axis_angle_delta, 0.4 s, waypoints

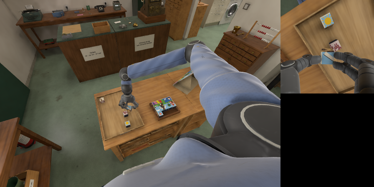R 655 -213 107, 1 1 -100, 60 80 1, 32, tips 0 -28 159, 15 27 160, -15 27 160. Base. Head -28 50. Camera 126 -43 959, 56 -30 -77, -47 -88 0

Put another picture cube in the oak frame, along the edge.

position: -7.4 -12.2 0.0; rotation: 0.00 0.01 -1.00 26.5; gripper: 1.7; thumb: 0.0 0.5 -0.3; index: 0.0 -0.4 -0.1; middle: 0.0 -0.5 -0.2
head: 0.1 0.0
